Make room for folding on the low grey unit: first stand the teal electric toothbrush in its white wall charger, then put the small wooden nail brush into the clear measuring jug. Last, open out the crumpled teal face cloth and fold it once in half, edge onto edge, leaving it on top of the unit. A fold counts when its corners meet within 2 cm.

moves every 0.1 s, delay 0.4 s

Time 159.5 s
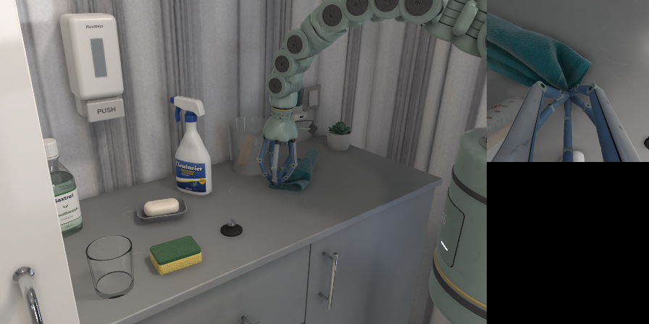C522 R525625520496600506423501437006t500494688i508497691m507509691r494508691l493498690e555509490

Rt500503499i499500500
Rt500507498i493502498m496494498r504494498l507502498
Rt500511496i488504495m492489495r508489495l513504495
hold
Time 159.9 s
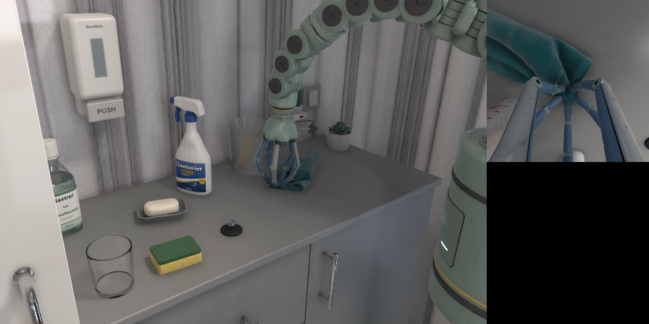C522 R525625521496600506423501437025t500481692i518494691m511515691r489515691l483494691e555509490

Rt500504499i496501499m497496499r503496499l505502499
Rt500500501i501500501m500500501r500500501l500500501
Rt500499501i502499502m501502502r499502502l498499502
hold
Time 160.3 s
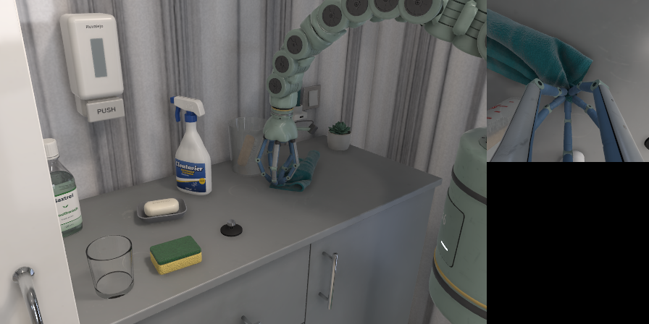C522 R525625521496600506423501437005t500491689i508497688m505507688r495507688l493498688e555509490

hold
Rt500500501i501500501m501501501r499501501l499500501
Rt500499501i501500501
R500495500t500494502i507498502m504506502r496506502l493498502
R501486499t500475503i524492503m515520503r485520503l476492503
R503477498499501500500t500459501i541487501m525535501r475534501l458486501
R506472498t500459499i539487499m525534499r476533499l459487499
R512468498498502499500i525492498m516522498
R518462497497504498500
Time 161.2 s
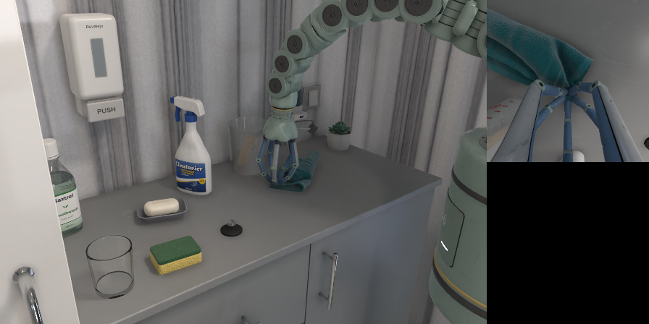C522 R525624521496600506423501437017t500485692i514495691m509512691r491512691l487496691e555507490

R523458499497506497500r498503500
R526458502496507496500t500499500
R527459509496509495500
R526461516496511493500
